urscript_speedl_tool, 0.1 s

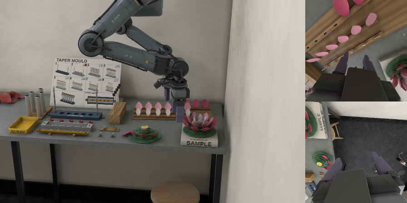R 112 656 1572, 0 100 0, 12 0 -99, 94. L 110 787 2099, 2 100 -1, 71 -2 -70, 46. Base. Camera 898, 0 36 93, 100 -1 0

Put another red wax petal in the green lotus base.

speedl(in_tool([0.000, 0.000, 0.000, 0.00, 0.00, 0.00]), a=5) # right
rq_move(0) # right
speedl(in_tool([0.216, -0.065, 0.001, 0.04, -0.06, -1.39]), a=5) # left
rq_move(130) # left
set_base([0.000, 0.000, 0.00])
